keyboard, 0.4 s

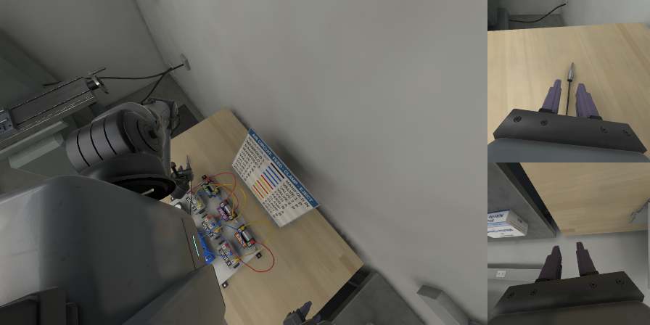R 233 749 -260, 63 73 26, -53 16 83, 31. L -318 901 319, -18 68 71, 97 0 24, 31. Base. Head 68 69. Camera 965, 0 93 36, 100 0 0

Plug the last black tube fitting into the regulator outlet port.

L> a1 f7 w8 i2 e1 j1
